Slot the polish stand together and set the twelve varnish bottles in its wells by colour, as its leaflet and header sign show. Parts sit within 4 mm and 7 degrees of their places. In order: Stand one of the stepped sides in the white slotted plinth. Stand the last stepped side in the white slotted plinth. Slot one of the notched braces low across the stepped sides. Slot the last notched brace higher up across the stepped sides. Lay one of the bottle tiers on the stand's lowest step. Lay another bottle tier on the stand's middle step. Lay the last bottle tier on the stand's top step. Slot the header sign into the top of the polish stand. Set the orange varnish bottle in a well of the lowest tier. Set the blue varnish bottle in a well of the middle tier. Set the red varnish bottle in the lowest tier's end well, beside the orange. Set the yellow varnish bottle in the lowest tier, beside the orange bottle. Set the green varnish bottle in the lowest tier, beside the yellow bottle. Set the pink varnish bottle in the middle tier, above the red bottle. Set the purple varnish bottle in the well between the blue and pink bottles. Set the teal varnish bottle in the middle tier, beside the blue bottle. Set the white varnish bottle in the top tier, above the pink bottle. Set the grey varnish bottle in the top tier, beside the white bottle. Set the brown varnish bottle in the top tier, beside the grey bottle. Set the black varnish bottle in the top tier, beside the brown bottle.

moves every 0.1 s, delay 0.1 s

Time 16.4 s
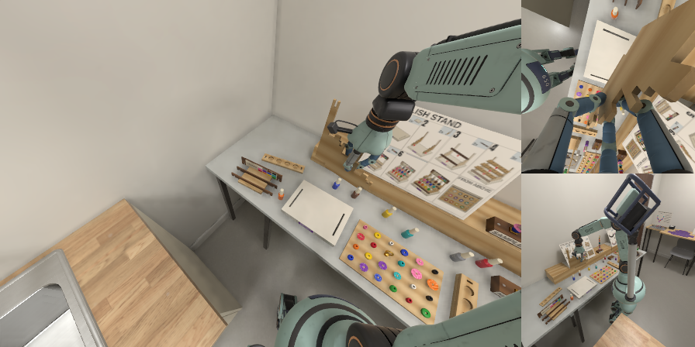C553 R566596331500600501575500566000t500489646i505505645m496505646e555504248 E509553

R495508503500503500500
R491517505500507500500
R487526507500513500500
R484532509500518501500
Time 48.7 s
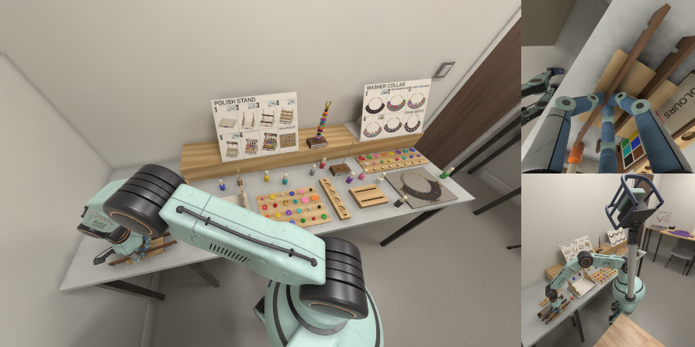C549 R382680306500600500465500594000t500487645i505502646m496502646e450564292 E457549

hold
R500492500
R501484500
R507477500
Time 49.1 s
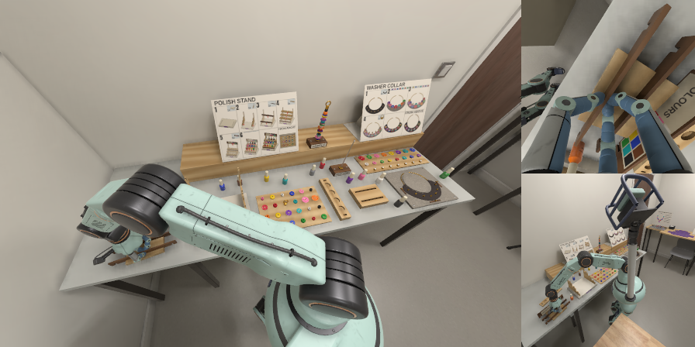C549 R382679306500600500465500594000t500487645i505502646m496502646e451563291 E457549

R515471501500501500500
R527467504
R539465506500502499500
R550469509500503499500
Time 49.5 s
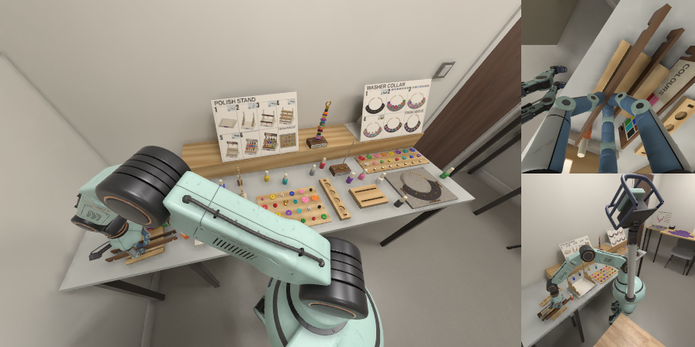C549 R389667307499600500465500594000t500487645i505502646m496502646e457550292 E457549

R557476511
R559485512499503500500
R561492513499503499500
R560497514500503499500
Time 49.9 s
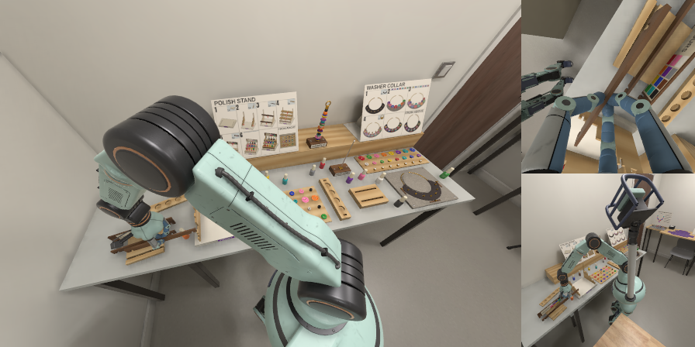C549 R412656311498600500469500595000t500487645i505502646m496502646e472532293 E457549

R560501515500503499500
R560505516500503499500
R559507517500503499500
R555508518
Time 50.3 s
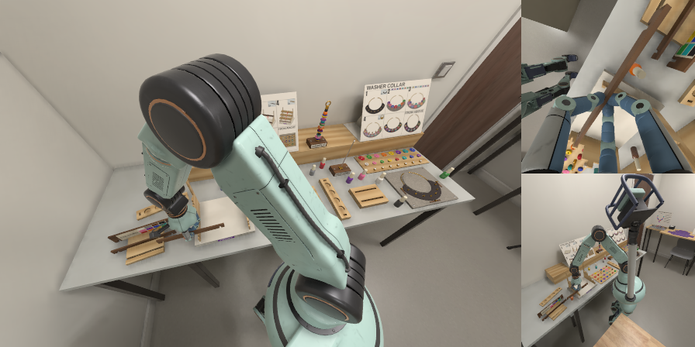C549 R438656318499600499473500596000t500487645i505502646m496502646e485522297 E457549

R549509517500502499500
R535508514
R523507511
R512509506
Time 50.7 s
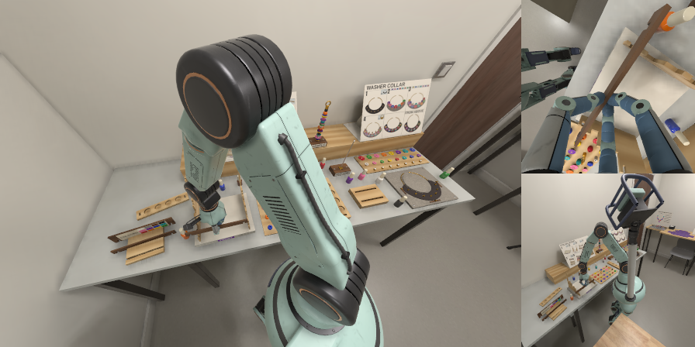C549 R458660324499600499476501597000t500487645i505502646m496502646e493520301 E457549

R504511502
R500507500
hold
hold
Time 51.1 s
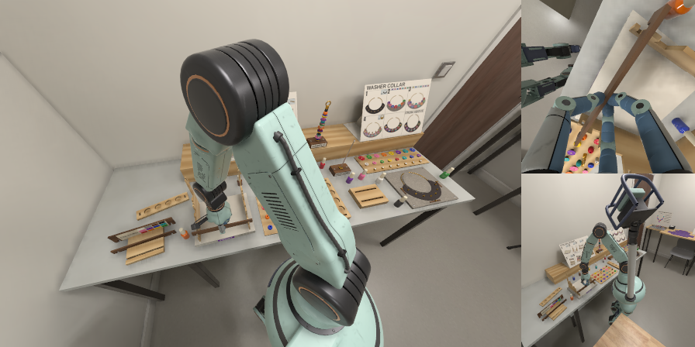C549 R462663326499600499476501597000t500487645i505502646m496502646e492521304 E457549

R500500500
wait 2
R500501500
R500503499
R501505499
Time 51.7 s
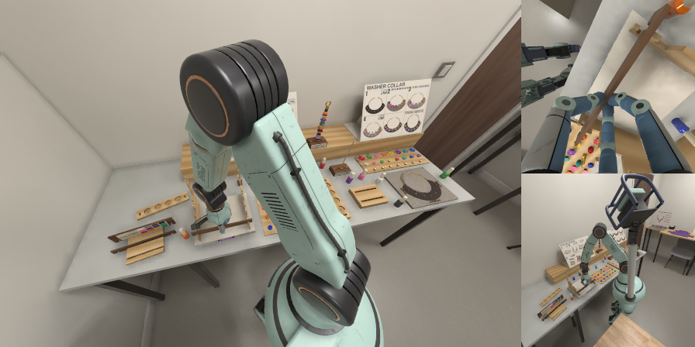C549 R462663326499600499476501597000t500487645i505502646m496502646e492521304 E457549

R501505499
R501505499
R500505499
R500505500
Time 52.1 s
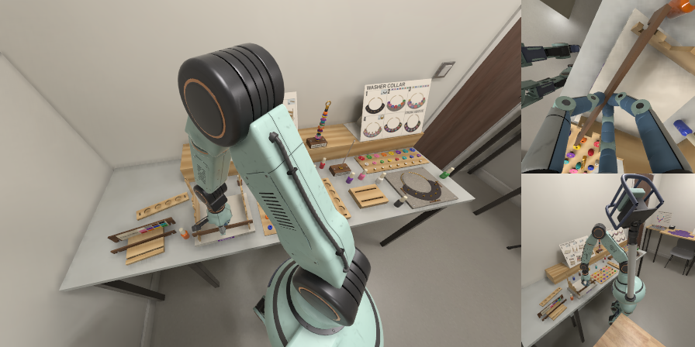C549 R462666326499600499476501597000t500487645i505502646m496502646e491523305 E457549

R500505500
R500505500
R500505500
R500504500
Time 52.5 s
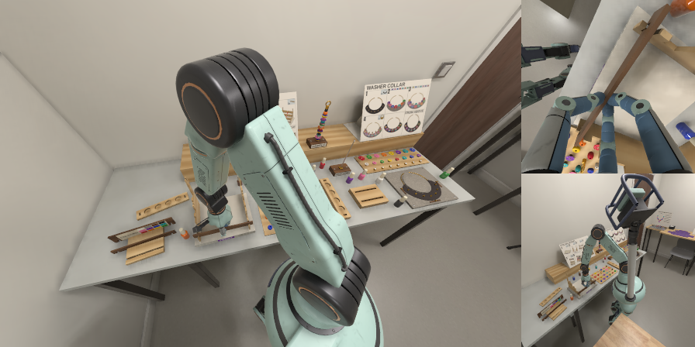C549 R462668325499600499476501597000t500487645i505502646m496502646e489524306 E457549

hold
hold
R500500500
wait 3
R500501501
hold
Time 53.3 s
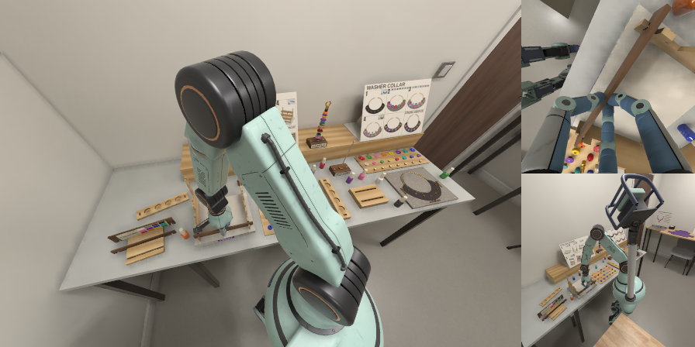C549 R462669326499600499476501597000t500487645i505502646m496502646e488525307 E457549

hold
R499501500
hold
R500501499
hold
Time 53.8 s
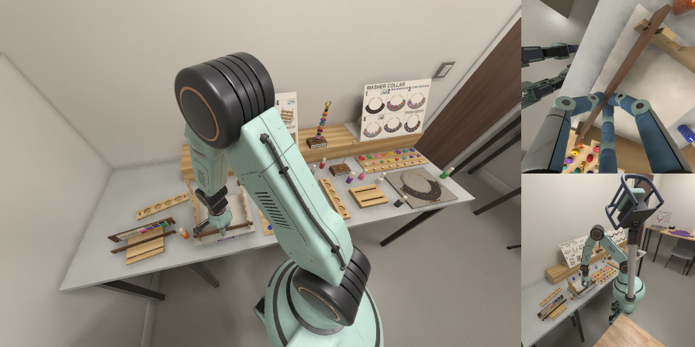C549 R462669326499600499476500597000t500487645i505502646m496502646e488525307 E457549

R502501499
R501501499
R500501498
hold
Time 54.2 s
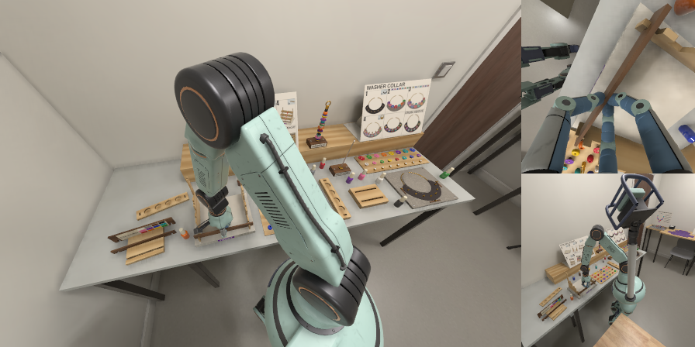C549 R462670325499600499476500597000t500487645i505503646m496503646e488525307 E457549

R500501499
R500501500
R500501501
hold
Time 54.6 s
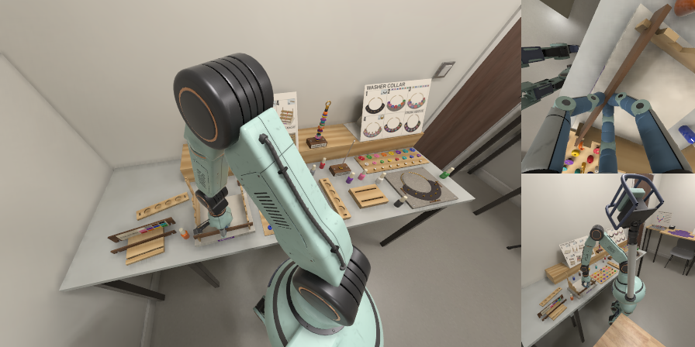C549 R462670325499600499476500597000t500487645i505503646m496503646e488526307 E457549

hold
hold
R500501500
R501503500
R501505500
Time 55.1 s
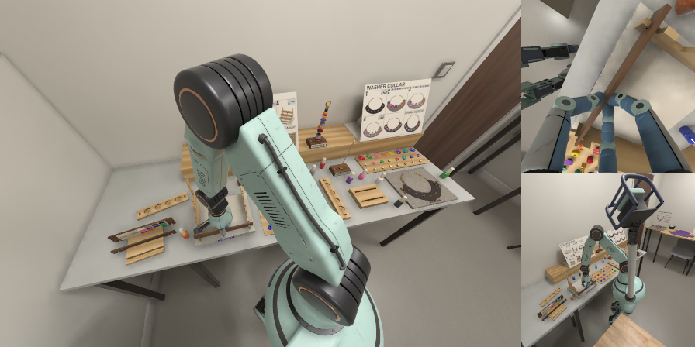C549 R462671325499600499476500597000t500487645i505503646m496503646e487526307 E457549

R500506500
R500504500
hold
hold
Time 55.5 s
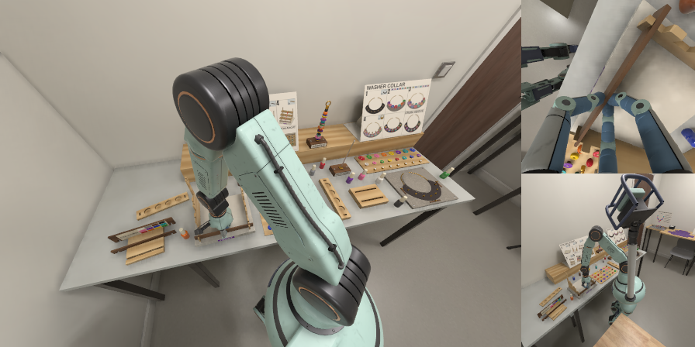C549 R462672325499600499476501597000t500487645i505503646m496503646e486527308 E457549

hold
Rt500514493i481489486m519489486
Rt500500501i499500500m501500500
Rt500498500i502501500m498501500
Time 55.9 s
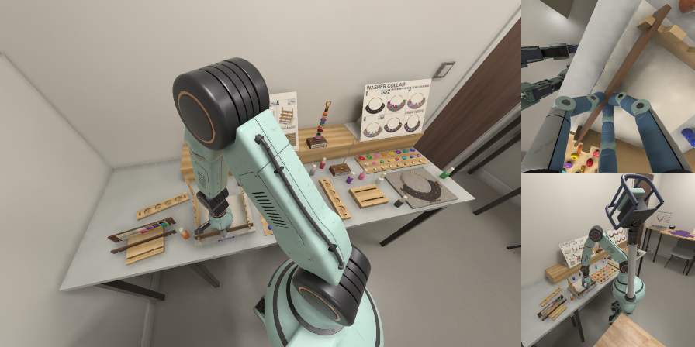C549 R462672325499600499476500597001t500486645i506503646m495503646e486527308 E457549

Rt500496499i503502499m497502499
Rt500497499i502501499
Rm498500500
Rt500502500i501500500
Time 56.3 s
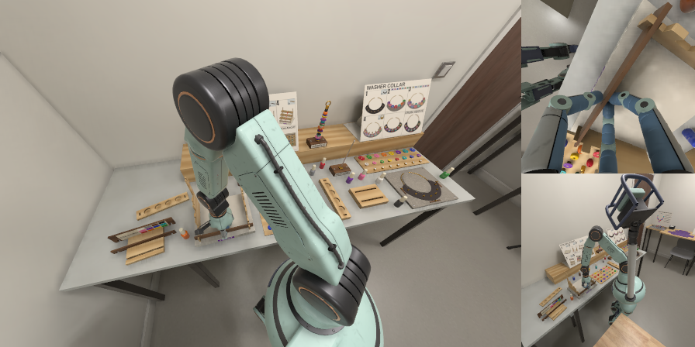C549 R462673325499600499476501597009t500482645i509505646m492505646e486527308 E457549

Rt500505500
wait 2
Rt500503499
hold
Rt500503499
Rt500499499i507504500m492504499
Rt500497500i509505500m490505499
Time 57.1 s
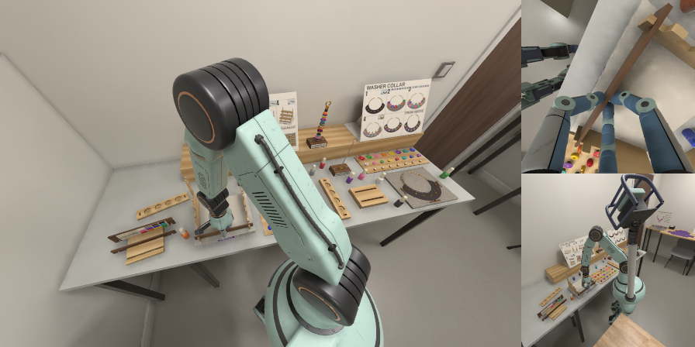C549 R462673325499600499476501597007t500486645i509505646m491505647e486527308 E457549

Rt500496501i508504501
Ri503502501m497502501
Rt500498501i500500501
hold
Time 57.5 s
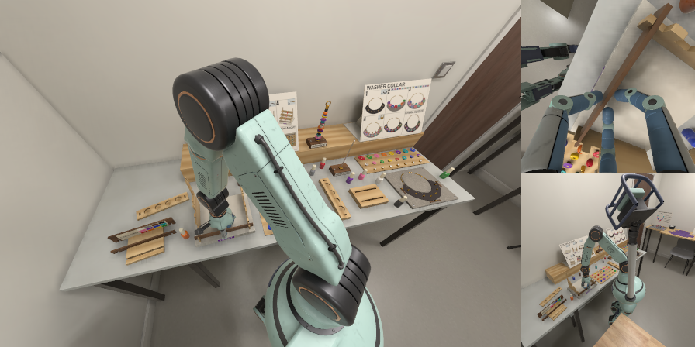C549 R462673325499600499476500597023t500482646i517510647m483510647e486527308 E457549

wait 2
R500492500t500497500i502501500m499501500
R499484500
R496483498
R490486494m499500500
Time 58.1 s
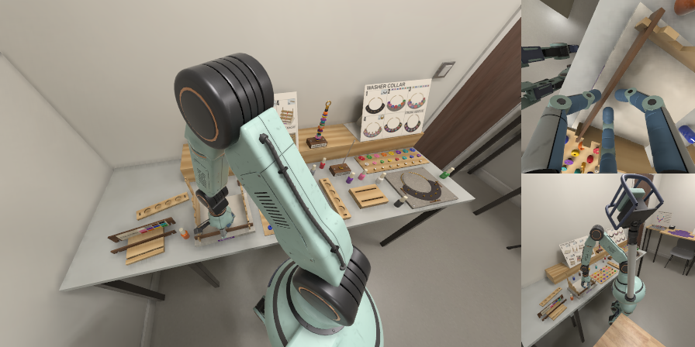C549 R462669325499600499476500597025t500479646i518510647m482510647e488525307 E457549

R478486490500499500500
R466484486500498500500
R454484484500498500500
R444487484500497500500
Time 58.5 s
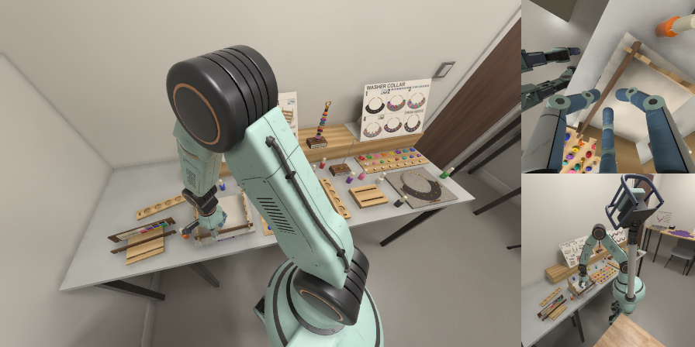C549 R453663321499600500475500597027t500478646i519511647m482511647e488522301 E457549

R439492486499496500500
R437497490499496500500
R437501494500496500500
R436504497500496500500
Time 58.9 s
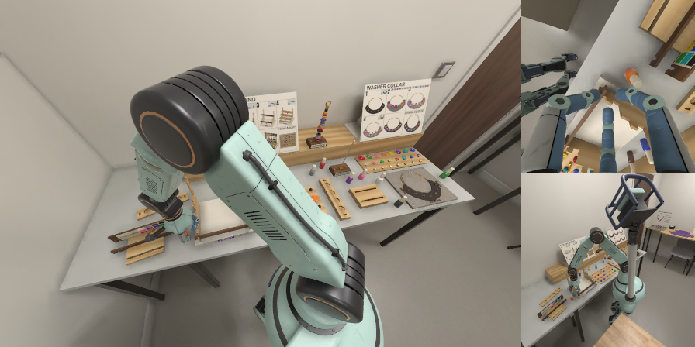C549 R427659316500600499470501595027t500478646i519511647m482510647e478527296 E457549

R436507500500496501500
R437509502
R440510504500499501500
R444510505
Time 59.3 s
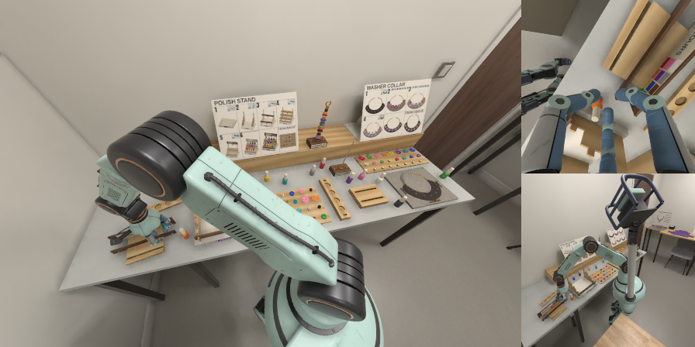C549 R400661315501600500465501594027t500478646i519511647m482510647e464542296 E457549

R455508504
R467506504
R482507503
R493509502
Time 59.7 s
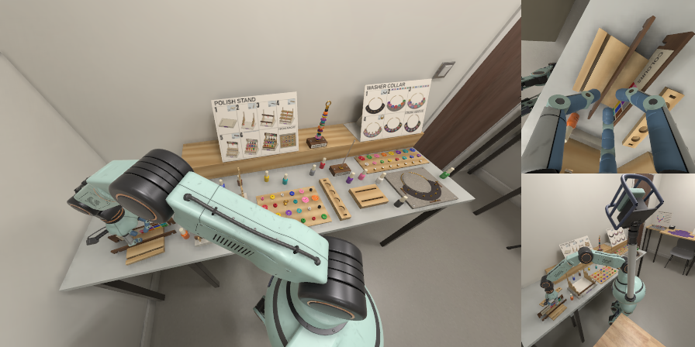C549 R380665317501600499465501594027t500478646i519511647m482510647e453560296 E457549

R498506501
hold
hold
hold
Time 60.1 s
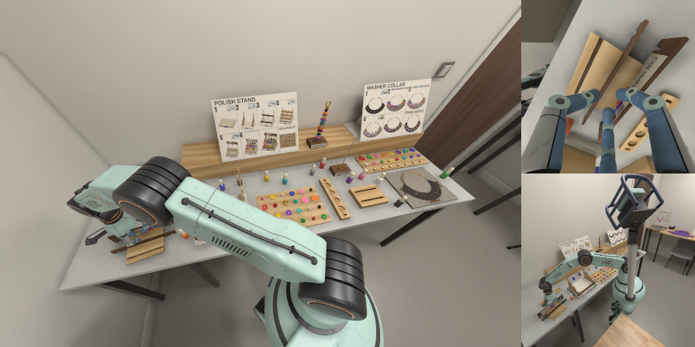C549 R378667317500600500465500594027t500478646i519511647m482510647e452563296 E457549

hold
R500507500
R500515500i498499499m501500500
R500523500t500504499i494496498m506497498
R499525500t500503500i498499500m502499500
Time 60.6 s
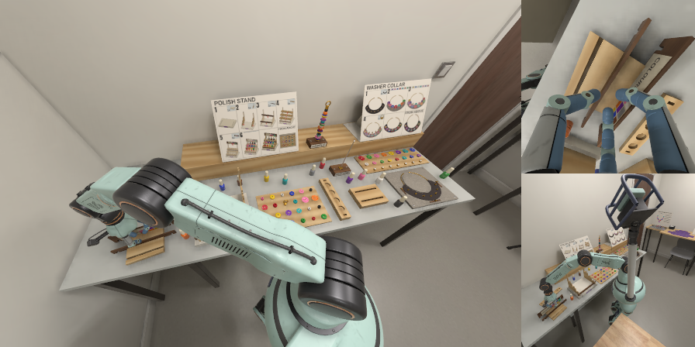C549 R378670317500600500465501594026t500478646i518511647m482510647e451565296 E457549

R499522500t500507498i491495496m509495496
R500514500t500499500i500501500m499500500
R500508500t500499501i502501501m498501501
R500502500
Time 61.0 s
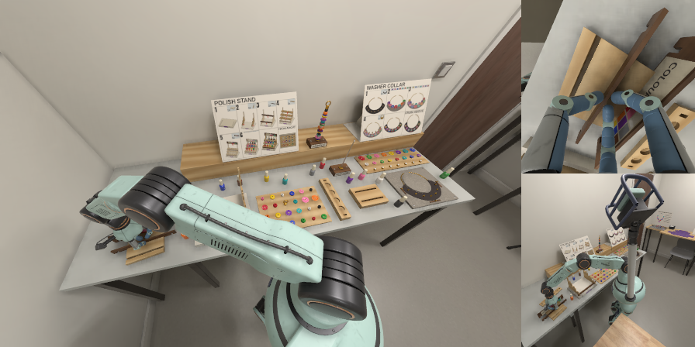C549 R378679317500600500465501594013t500484645i512507644m488507644e449570297 E457549

hold
Rt500505500i497498500m503498500
Ri496498500
Rt500505500i496498500m504498500
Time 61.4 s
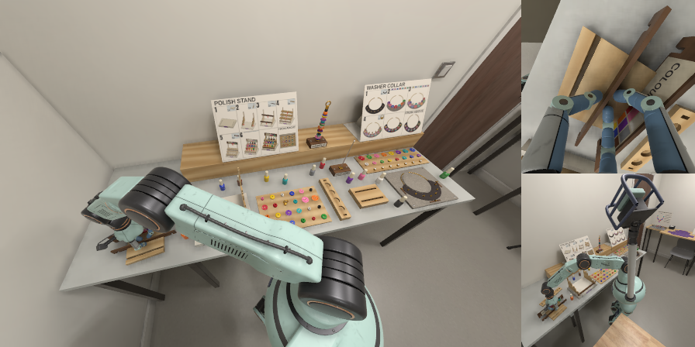C549 R378680317500600500465500594018t500483647i515509646m485509646e449571297 E457549

Rt500505500i496498500m504498500
Rt500501500i496498500
Rt500499500i500499500m504497500
Ri501500500m504497500
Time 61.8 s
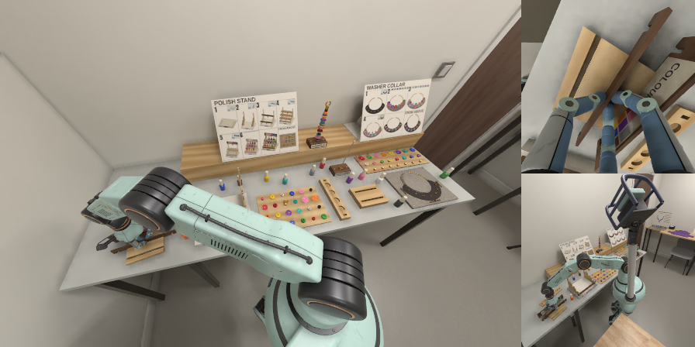C549 R378680317500600500465500594010t500487647i511507647m489507647e449571297 E457549

Rm504497500
Rm505497500
Rt500506497i493496496m507496496
R500501500t500518491i479488487m520488485
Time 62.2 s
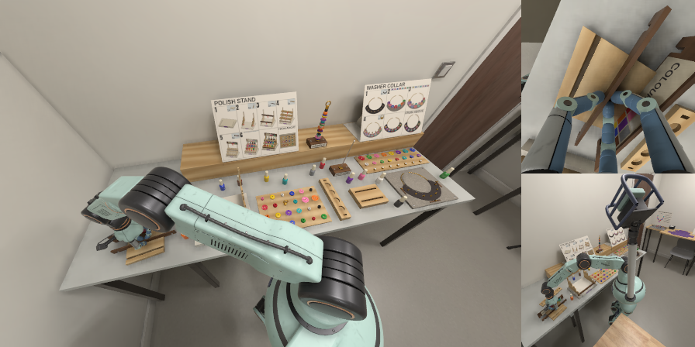C549 R378680317500600500465500594009t500485647i511507647m492505648e449571297 E457549

Rt500527483i470482475m529482472
Rt500529480i469482471m531480468
hold
hold
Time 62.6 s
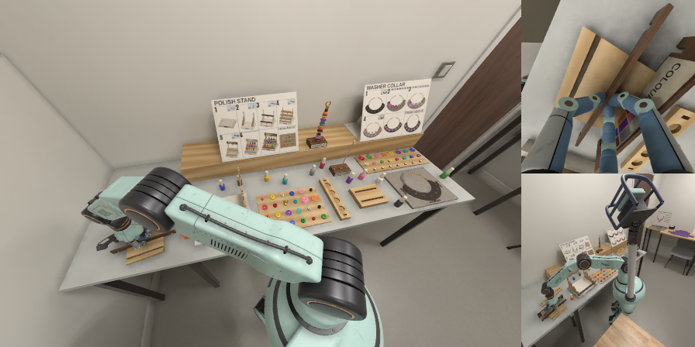C549 R378680317500600500465500594001t500488646i506504644m496504645e449571297 E457549

hold
R500490500
R501479501
R508467503
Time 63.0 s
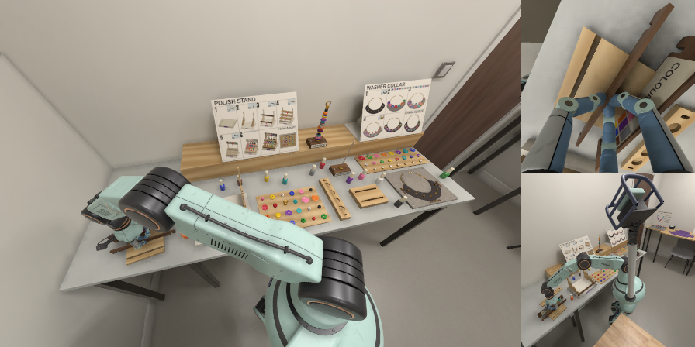C549 R378678317500600500465500594000t500489645i506505644m496504645e450570297 E457549

R517459506
R530455510500501500500
R541455514500502500500
R548458517500502499500
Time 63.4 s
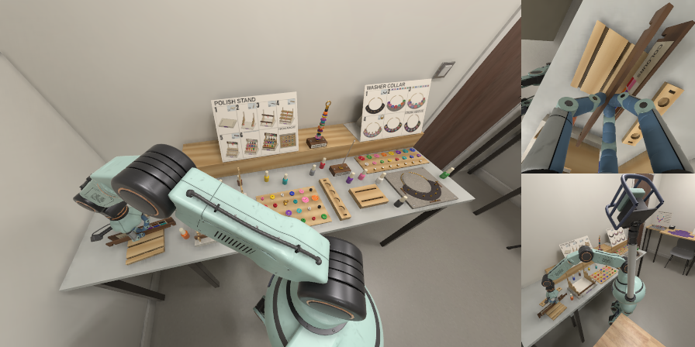C549 R385662320499600500465500594000t500489645i506505644m496504645e457553297 E457549

R551461519500502499500
R553465520500503499500
R555469521499503499500
R557474523499503499500
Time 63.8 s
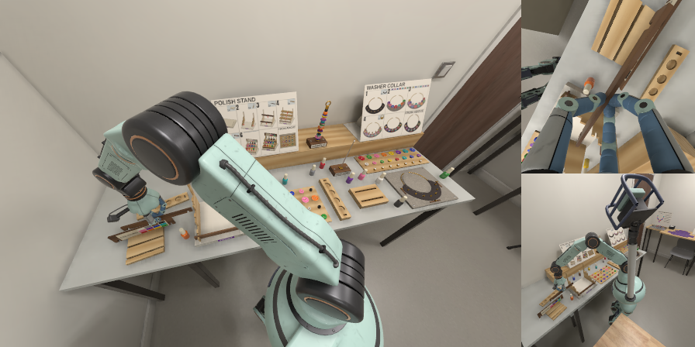C549 R407645328499600500469499595000t500489645i506505644m496504645e474532299 E457549

R558480525500503498500
R559487528500503498500
R559495530500503499500
R555506531500503499500
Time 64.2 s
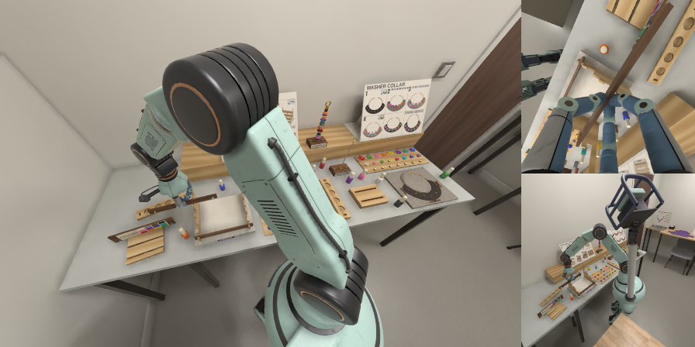C549 R431636338499600500473500596000t500489645i506505644m496504645e491520300 E457549

R549514530500502499500
R536518524
R523518516
R511516509
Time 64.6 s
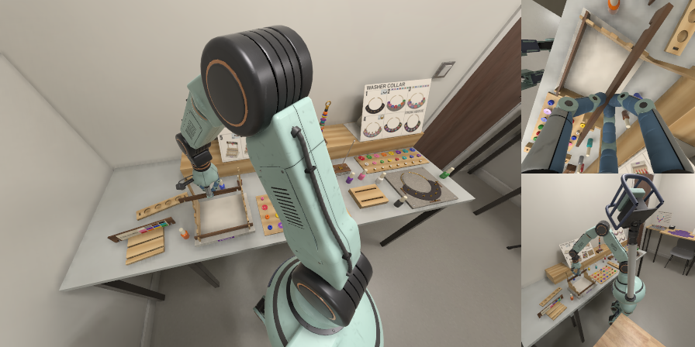C549 R452640350499600499476501597000t500489645i506505644m496504645e498518305 E457549

R504513503
R501507501
R500503500
hold
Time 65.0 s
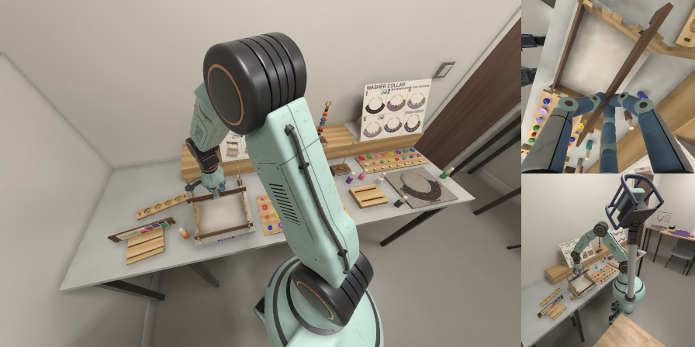C549 R455646352500600499476501597000t500489645i506505644m496504645e498520308 E457549

hold
hold
R500501500
R500503500500501500500
R501505500
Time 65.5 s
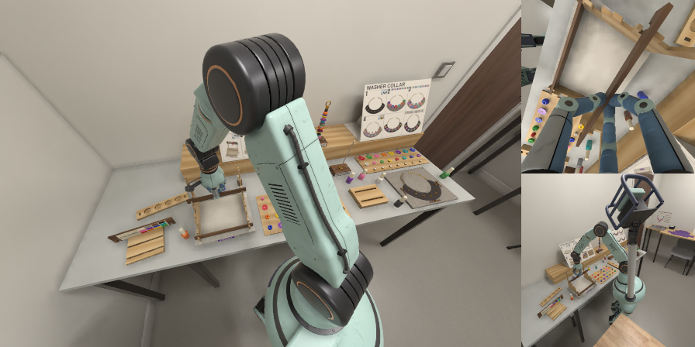C549 R455646352500600499476501597000t500489645i506505644m496504645e497521308 E457549

R501506500499500501500
R501506500499500501500
R501505500
R500505499
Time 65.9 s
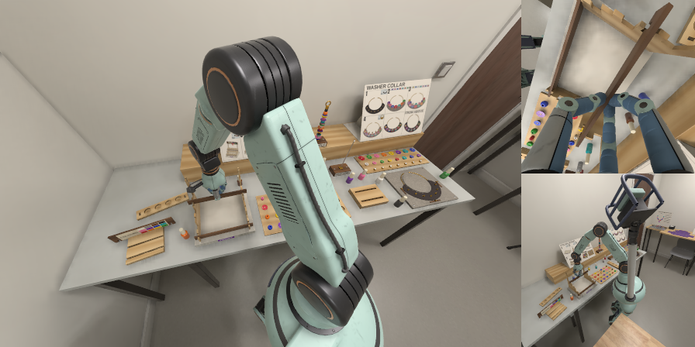C549 R455649352499600498477501597000t500489645i506505644m496504645e497522309 E457549

R500506499
R500506500
R500506500
R500504500
